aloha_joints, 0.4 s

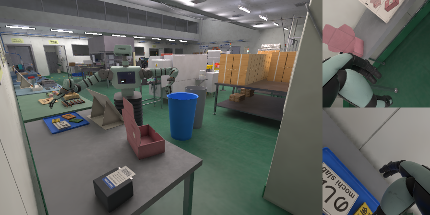R joints 21 63 2 96 68 -114 97, 475 -551 156, 1 -2 -100, 56 -83 3, 81, tips 13 -20 98, 18 99 98, 3 100 100. L joints -13 93 18 115 121 -61 -18, 395 397 199, 13 11 -98, -64 76 0, 34, tips 13 -16 104, 18 -63 105, 3 -62 105. Torso joints 291. Base. Camera 1861 2 545, -93 20 -31, 21 98 -1
[-0.230, 1.621, 0.309, 2.015, 2.112, -1.070, -0.318, 0.42, 0.013, -0.016, 0.104, 0.018, -0.063, 0.105, 0.003, -0.062, 0.105, 0.375, 1.105, 0.038, 1.680, 1.188, -1.986, 1.696, 1.00, 0.013, -0.020, 0.098, 0.018, 0.099, 0.098, 0.003, 0.100, 0.100, 0.291, 0.000, 0.000, 0.000]

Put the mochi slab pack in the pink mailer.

[-0.230, 1.621, 0.310, 2.015, 2.112, -1.070, -0.318, 0.42, 0.013, -0.016, 0.104, 0.018, -0.062, 0.105, 0.003, -0.062, 0.105, 0.444, 0.983, -0.106, 1.483, 0.951, -1.748, 1.601, 1.00, 0.012, -0.020, 0.098, 0.018, 0.098, 0.099, 0.004, 0.099, 0.100, 0.291, 0.000, 0.000, 0.000]
